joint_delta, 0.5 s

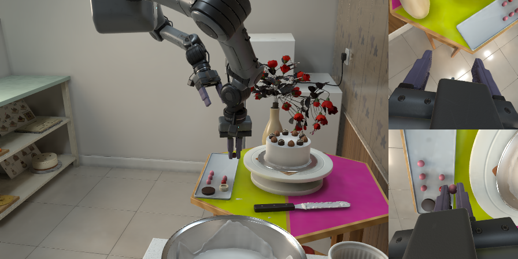R joints 69 54 -116 114 -46 -23 53, 318 -224 100, 1 16 -99, 100 -4 1, 13. L joints 6 60 -52 132 -30 -35 49, 299 110 183, 32 -53 -78, -85 -52 0, 70. Torso joints 643. Base. Camera 150 -1261 553, 4 94 -33, 100 -5 -3

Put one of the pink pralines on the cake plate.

R615531487429423658242497 L501501501502497499503500 T499 B500500500
